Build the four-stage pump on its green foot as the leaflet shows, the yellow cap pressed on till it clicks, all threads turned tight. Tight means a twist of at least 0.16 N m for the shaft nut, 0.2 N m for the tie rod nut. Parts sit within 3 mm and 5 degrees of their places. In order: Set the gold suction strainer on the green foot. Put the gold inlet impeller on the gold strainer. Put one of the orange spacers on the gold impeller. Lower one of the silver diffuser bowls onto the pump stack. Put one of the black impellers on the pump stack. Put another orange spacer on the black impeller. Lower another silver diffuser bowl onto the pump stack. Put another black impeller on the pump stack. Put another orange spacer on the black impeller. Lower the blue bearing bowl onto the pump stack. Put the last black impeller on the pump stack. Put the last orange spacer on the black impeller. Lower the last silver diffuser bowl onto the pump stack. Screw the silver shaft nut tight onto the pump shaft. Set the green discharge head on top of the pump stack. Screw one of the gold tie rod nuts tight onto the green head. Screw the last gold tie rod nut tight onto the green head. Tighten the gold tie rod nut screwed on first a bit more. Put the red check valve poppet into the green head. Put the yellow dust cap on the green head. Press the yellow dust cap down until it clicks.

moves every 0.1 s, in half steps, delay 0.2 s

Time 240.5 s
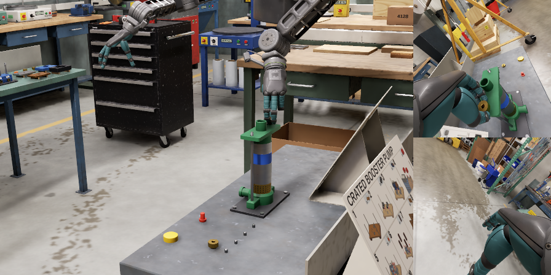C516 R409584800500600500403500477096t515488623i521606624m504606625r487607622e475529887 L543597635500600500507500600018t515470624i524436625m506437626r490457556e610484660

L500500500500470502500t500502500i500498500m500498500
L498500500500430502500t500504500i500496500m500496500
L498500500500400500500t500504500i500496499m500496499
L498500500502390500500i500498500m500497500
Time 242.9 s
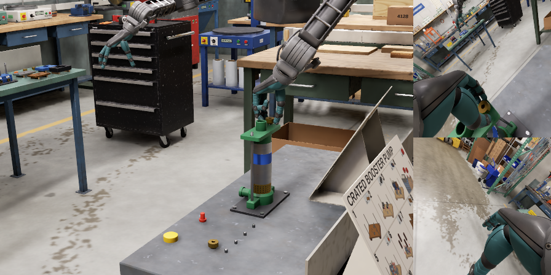C516 R410584800500600500403500477096t515488623i521606624m504606625r487607622e475529887 L543597635500600500576500435030t515475624i524431625m506430626r490460566e610492659

hold
hold
hold
hold
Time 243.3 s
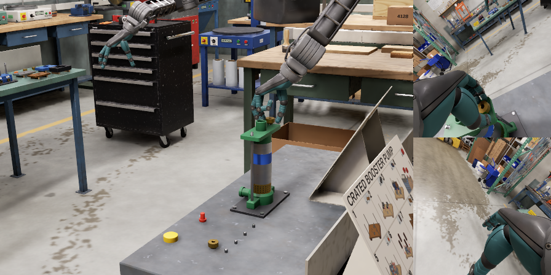C516 R409584800500600500403500477096t515488623i521606624m504606625r487607622e475529887 L543597635500600500592500461030t515475624i524431625m506430626r490460566e616488663

hold
L500500502
hold
L500500502
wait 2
Lt500496500i500504500m500506499
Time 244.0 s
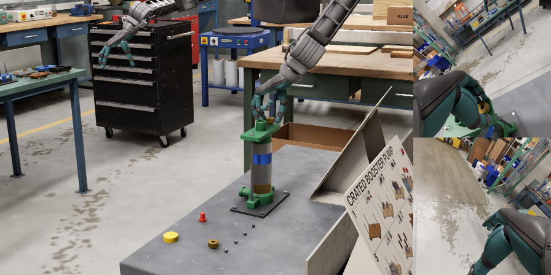C516 R409584800500600500403500477096t515488623i521606624m504606625r487607622e475529887 L543597636499600500592500461030t515475624i524431625m506430626r490460566e616488663

L500500500500502500500
L500500500500506500500t500496500i500504500m500505500
L498500500500512500500t500496500i500504500m500504500
L498500500500528500500t500501500i500504500m500499500
L498500500500548500500i500505500
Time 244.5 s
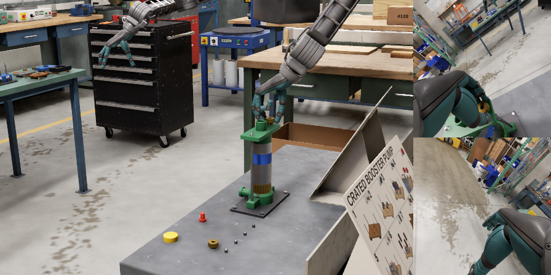C516 R410584800500600500403500477096t515488623i521606624m504606625r487607622e475529887 L543597636500600500592500460023t515473624i524435625m506435625r490460566e616488663

L498500500500574500500t500498500i499500500m500501500
L500502500500594500500t501490498i499502499m500505499r500500499
L500502500500604498500t501485496i499504498m500507498r500500497
L498500500500608498500t501482495i499507498m500507497
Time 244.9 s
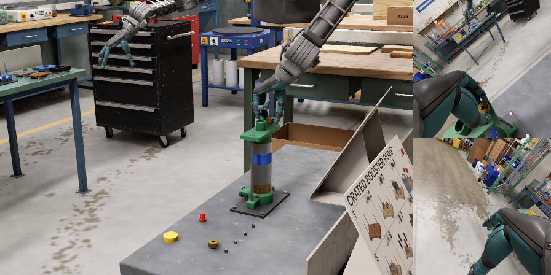C516 R410584800500600500403500477096t515488623i521606624m504606625r487607622e475529887 L543597636499600500579500438022t515474625i524438626m506435625r490460566e611491659

L498500502500608498500t500484495m500507497r500500497
L498500502500608500500i499507498r500500497
L498500502500608500500t499484496
L498500502500608498500r500500497
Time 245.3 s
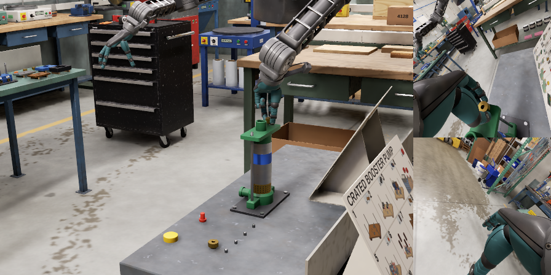C516 R410584800500600500403500477096t515488623i521606624m504606625r487607622e475529887 L543597635499600500509500400018t517471624i524438625m506438625r490460563e600499653

L497500503498608498500
L497500503498608500500t498485495r500499497
L499500504500608500500
L499500504500608500500
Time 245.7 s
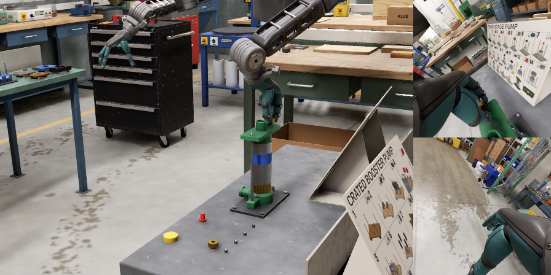C516 R409584800500600500403500477096t515488623i521606624m504606625r487607622e475529887 L543597635500600500438500421018t517471625i524438625m506438625r490460559e593504651

L499500504500608500500r500499499
L499500504500610500500e516492503
L499500504500610500500
L499500504500608500500
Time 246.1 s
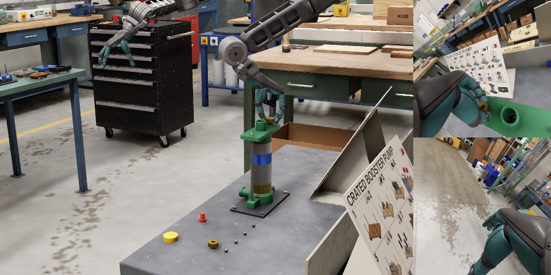C516 R409584800500600500403500477096t515488623i521606624m504606625r487607622e475529887 L543597635499600500401499485018t517470624i524438625m506438625r490458557e592504651

L499500504500608500500e540468513
L501500504500608500500
L501500504500608502500t497486496r500499499
L502500502500610500500
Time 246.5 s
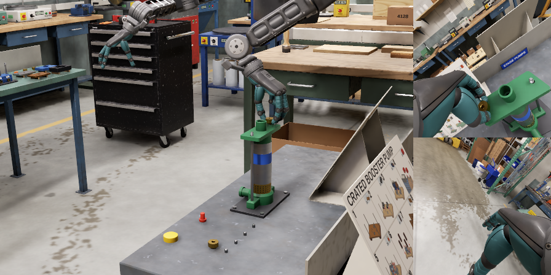C516 R409584800500600500403500477096t515488623i521606624m504606625r487607622e475529887 L543597635500600500418500557018t516470624i524437625m506437625r490458556e598500652

L502500502500610500500
L501500504500602500500
L503500505502566500500
L503500505502528500500
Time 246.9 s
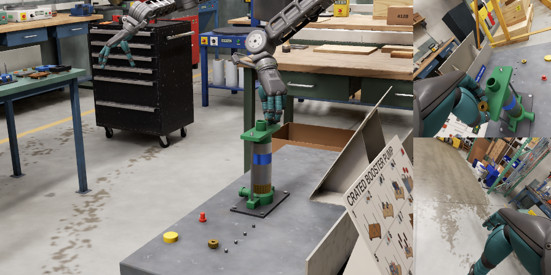C516 R409584800500600500403500477096t515488623i521606624m504606625r487607622e475528887 L543597635500600499479501598018t515471624i524438625m506437625r490457555e607490657

L501500504
hold
Lt499489497i499506498m500506498
L502500502502496502500t500496499i500502499m500502499
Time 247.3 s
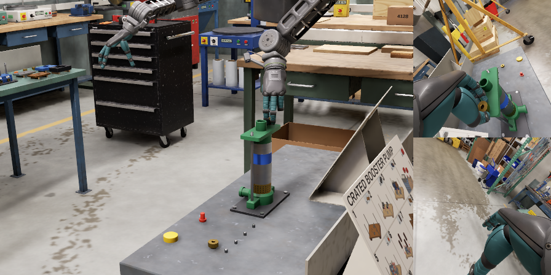C516 R409584800500600500403500477096t515488623i521606624m504606625r487607622e475528887 L543597635500600499509501600018t515470624i524438625m506437625r490457555e609484660

L502500502502486502500t500501500i500499500m500499500
L500500502500452500500t500503500i500497500m500497500e489530485
L500500502500414500500t500505500i500496500m500496500
L498500502500392500500
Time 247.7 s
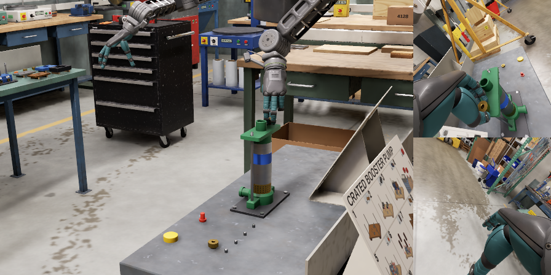C516 R409584800500600500403500477096t515488623i521606624m504606625r487607622e475528887 L543597635499600500505500600020t515471624i524436625m506436625r490457555e609485660

L500500500500388500500t500502500i500497500r500500501
L498500500500388500500m500499500r500502505
L500500500500388500500r500501505
L498500500500388500500r500501505
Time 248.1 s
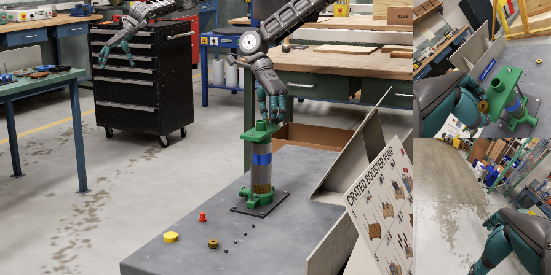C516 R409584800500600500403500477096t515488623i521606624m504606625r487607622e475528887 L543597636499600500442500581028t515475624i524432625m506432625r490457556e602496654

L500500500502388500500r500501505
L500500500502388500500r500501505
L500500500502390498500
L500500500500390498500r500501502
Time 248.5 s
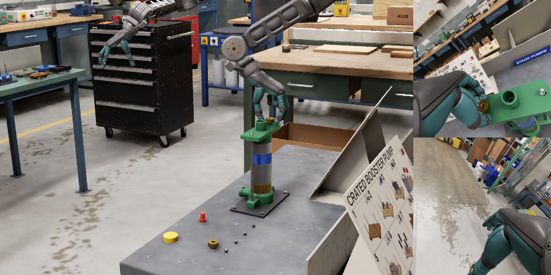C516 R409584800500600500403500477096t515488623i521606624m504606625r487607622e475528887 L543597636499600499403499525029t515476624i524431625m506431625r490458561e594503651

L500500500500390500500
L502500498500388500500
L502500498500388500500e523490505
L500500500500388500500
